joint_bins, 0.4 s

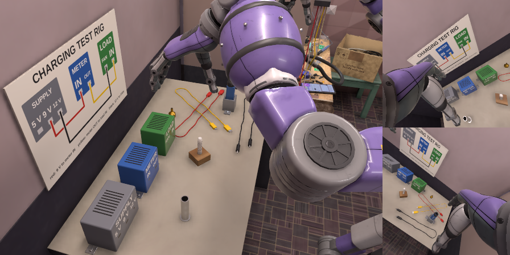R joints 24 74 38 125 80 -99 24, 374 -390 368, 0 0 -100, 100 0 0, 72, tips 15 -12 123, 15 105 124, 6 44 75, -10 40 66. L joints 110 21 -64 90 54 -98 58, 581 33 370, 0 0 -100, -100 0 0, 96, tips 15 12 123, 21 -106 124, 4 -106 125, -13 -107 122. Torso joints 469. Base. Camera 436 597 732, 18 -75 -64, -97 -23 0

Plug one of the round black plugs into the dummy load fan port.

128 127 129 128 128 127 127 190 128 128 128 128 128 128 128 128 128 128 128 128 128 128 128 128 128 128 128 255 128 128 128 128 128 128 128 128 128 128 128 128 128 138 154 119
